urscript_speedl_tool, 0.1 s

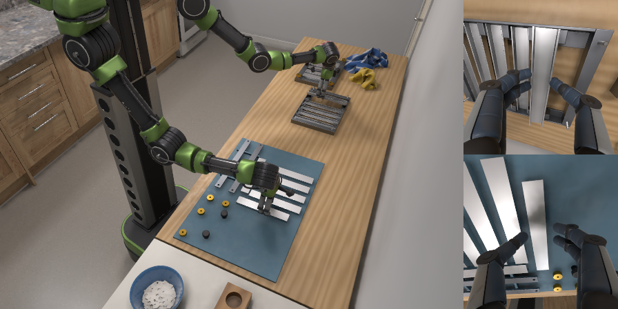R 129 989 768, 0 100 0, -43 0 -90, 39, tips 0 -29 146, 12 27 147, -12 27 147. L 454 993 1469, -9 98 -19, 46 21 87, 27, tips 0 22 145, 12 -22 146, -12 -22 147. Base. Camera 1904, 0 69 72, 100 0 0

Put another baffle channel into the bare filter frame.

speedl(in_tool([0.005, -0.004, 0.027, 0.00, 0.00, 0.00]), a=5) # right
rq_move(176) # right
set_thumb([0.000, 0.000, 0.000]) # right
set_index([0.000, 0.000, 0.000]) # right
set_middle([0.000, 0.000, 0.000]) # right
speedl(in_tool([0.003, 0.005, 0.016, 0.08, -0.21, 0.04]), a=5) # left
rq_move(231) # left
set_thumb([0.000, 0.000, 0.000]) # left
set_index([0.000, 0.000, 0.000]) # left
set_middle([0.000, 0.000, 0.000]) # left
set_base([0.000, 0.000, 0.00])
